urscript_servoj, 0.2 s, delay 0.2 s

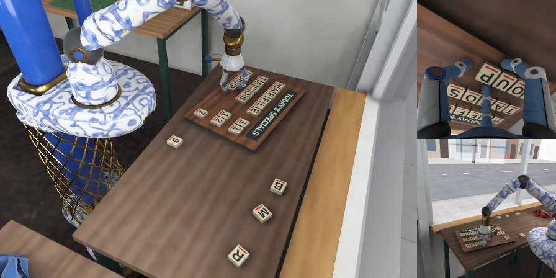R joints -27 54 35 93 -40 45 -1, 375 395 31, -1 1 -100, 18 98 1, 62, tips 0 -39 146, 34 20 147, -33 19 146. Torso joints 576. Base. Camera 768 -627 777, -31 65 -69, 90 44 0
servoj([-0.4638, 0.9486, 0.6145, 1.6273, -0.6910, 0.7923, -0.0148])
rq_move(144)
set_thumb([0.000, -0.039, 0.146])
set_index([0.034, 0.020, 0.147])
set_middle([-0.033, 0.019, 0.146])
set_torso([0.576])
set_base([0.000, 0.000, 0.0000])

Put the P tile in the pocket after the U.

servoj([-0.4728, 0.9464, 0.6056, 1.6282, -0.6957, 0.7982, -0.0072])
rq_move(176)
set_thumb([0.000, -0.030, 0.147])
set_index([0.024, 0.014, 0.147])
set_middle([-0.025, 0.014, 0.146])
set_base([0.000, 0.000, -0.0001])
